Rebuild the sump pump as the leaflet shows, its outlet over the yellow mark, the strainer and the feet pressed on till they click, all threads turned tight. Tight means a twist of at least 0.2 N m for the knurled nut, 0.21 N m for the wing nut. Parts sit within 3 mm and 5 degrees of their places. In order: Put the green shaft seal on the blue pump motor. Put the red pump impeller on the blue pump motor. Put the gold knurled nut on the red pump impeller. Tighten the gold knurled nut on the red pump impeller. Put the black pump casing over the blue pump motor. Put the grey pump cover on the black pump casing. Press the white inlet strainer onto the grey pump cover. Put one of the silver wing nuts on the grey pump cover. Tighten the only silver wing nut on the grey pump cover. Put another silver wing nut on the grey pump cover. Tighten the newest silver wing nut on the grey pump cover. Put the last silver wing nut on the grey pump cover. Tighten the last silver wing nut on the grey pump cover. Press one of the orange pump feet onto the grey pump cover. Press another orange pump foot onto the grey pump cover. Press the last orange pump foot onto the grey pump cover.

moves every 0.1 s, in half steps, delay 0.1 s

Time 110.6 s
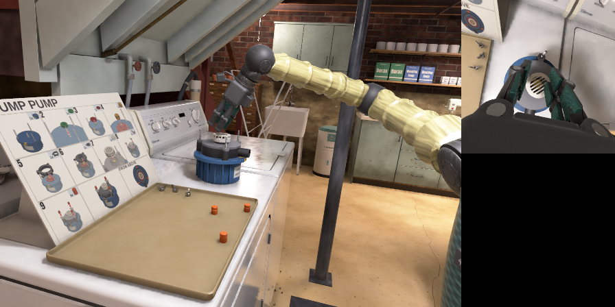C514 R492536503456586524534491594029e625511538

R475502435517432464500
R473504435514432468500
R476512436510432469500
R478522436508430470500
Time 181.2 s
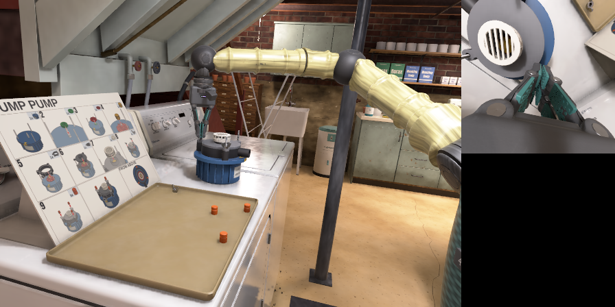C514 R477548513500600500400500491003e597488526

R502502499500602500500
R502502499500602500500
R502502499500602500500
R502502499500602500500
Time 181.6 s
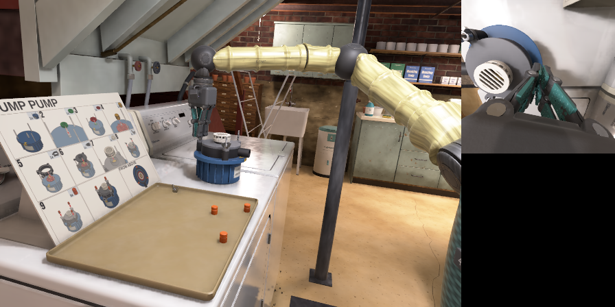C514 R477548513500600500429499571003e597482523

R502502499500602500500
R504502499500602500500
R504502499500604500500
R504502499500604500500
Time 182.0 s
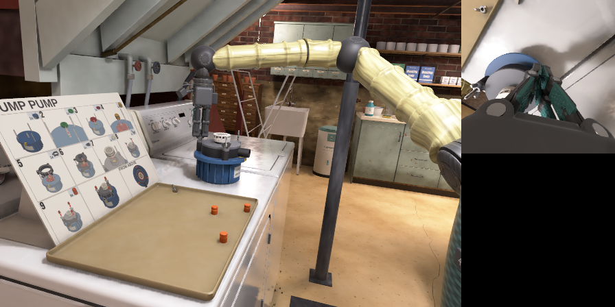C514 R477548513500600501500499600003e596477520

R504502499500606500500
R504502499500608500500
R503502497500608500500
R503502497500606500500
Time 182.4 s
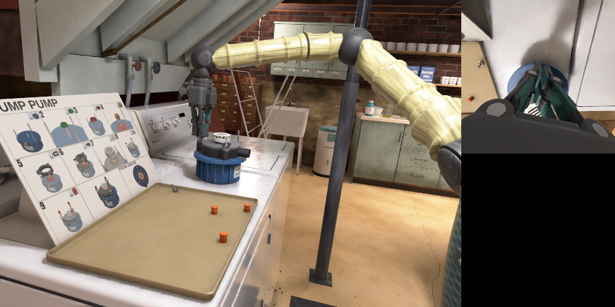C514 R477548513500600500565500576003e596472518

R503502497500606500500e493456468
R503502497500608500500
R503502497499610498500
R501502497499612498500
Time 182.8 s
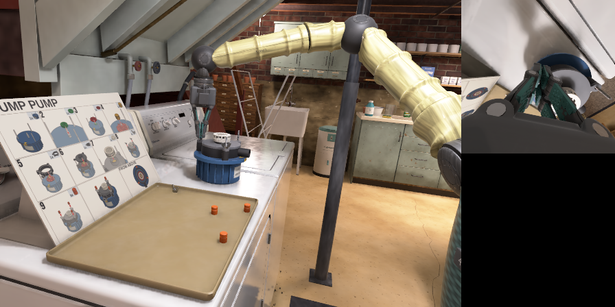C514 R477548513499600500600501504003e595464512

R501502496499612498500
R501502496500612500500
R501502496500614500500
R501502496500612500500
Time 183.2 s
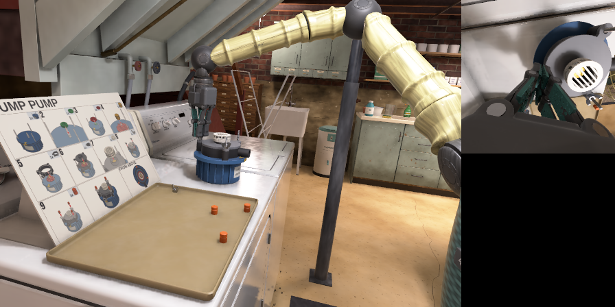C514 R477548513500600501569501427003e591454502

R501502496500602500500
R499500496500592500500e474458439
R499500498500568500500e475462441
R499500498500532500500
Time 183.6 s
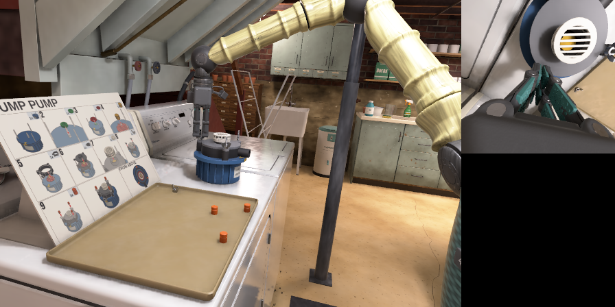C514 R477548512500600500497500400003e585443487

R499500498500508500500
hold
hold
R499500498500500500533
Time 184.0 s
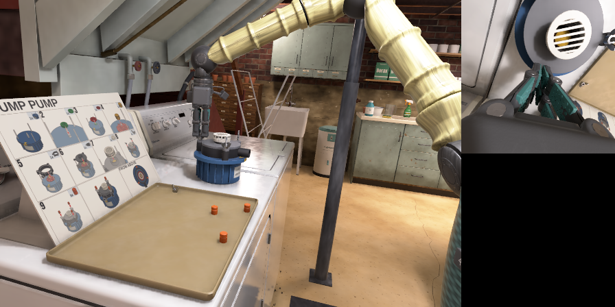C514 R477548512500600500494500400003e584443486

hold
hold
hold
hold
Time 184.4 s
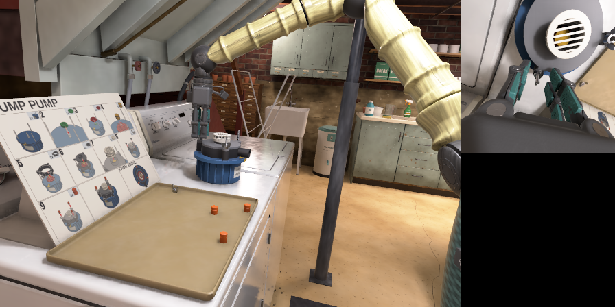C514 R477548512500600500493500400039e584443486

hold
R501502497500472500500
R501502497500424500500
R502502499500394500500
R501502502500384500500
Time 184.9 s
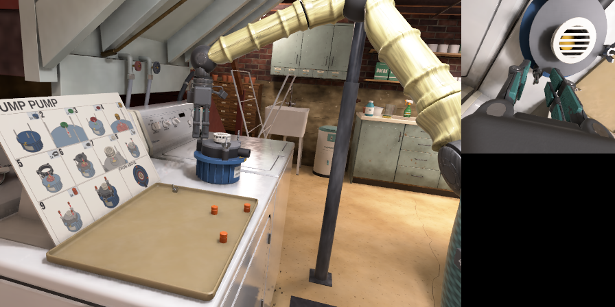C514 R477548512500600500521500402039e587445491

R500502500500384500500
R499502498500386500500
R501502497500388500500
R502502499500388500500
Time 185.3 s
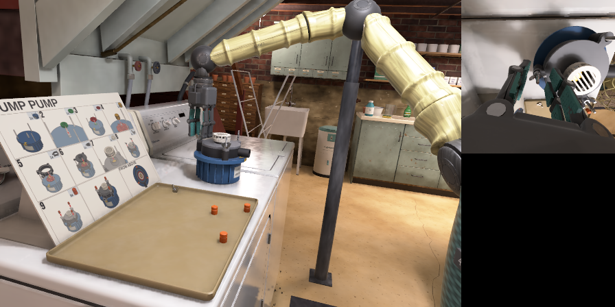C514 R477548512500600500588500453039e592456504

R500504500500390500500e512538534
R499504498500392500500
R501500496500394500500
R501500497500394500500
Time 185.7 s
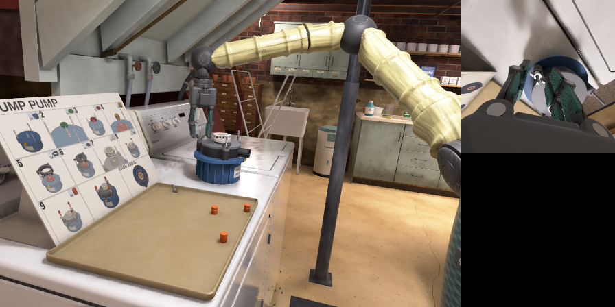C514 R477548513500600500590500544039e595467514

R500502500500394500500
R500502500500394500500
R499502498500394500500
R501502497500394500500
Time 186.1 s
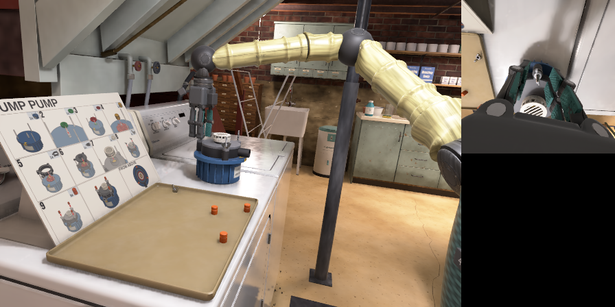C514 R477548513500600500539500592039e596474518

R501502497500396500500
R501502497500398500500
R500500500500400500500
R499500498500398500500
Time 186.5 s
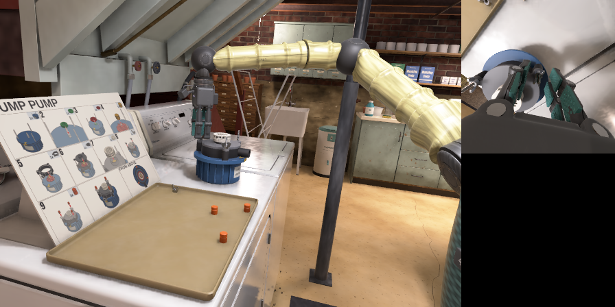C514 R477548513500600500461500592039e597480522

R499502498500398500500
R501502497500398500500
R501502497502398499500
R499500498502400499500
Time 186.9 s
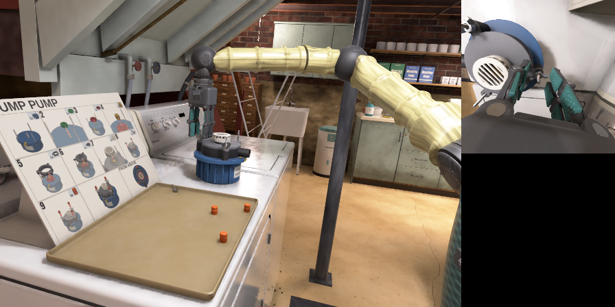C514 R477548513500600500407500538039e597486525

R499500498500398500500
R499502498500398500500
R501502497500398500500
R501500497499398498500
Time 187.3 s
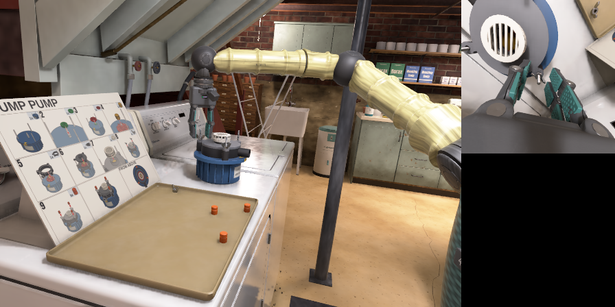C514 R477548513500600500408500462039e597489526

R500500500502398499500
R500502500500400500500
R501502497500400500500
R499502498500426500500
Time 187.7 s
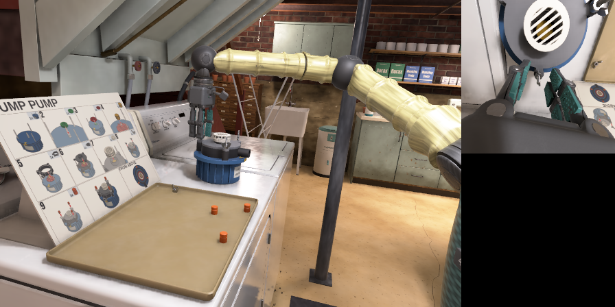C514 R477548513500600500461500408039e597493528

R499500498500466500500
R501500497
hold
R501500497502500499461
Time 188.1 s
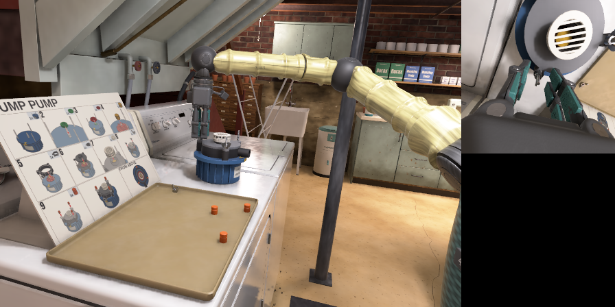C514 R477548513500600500494500400039e597494528

hold
hold
hold
R499500498500502500500
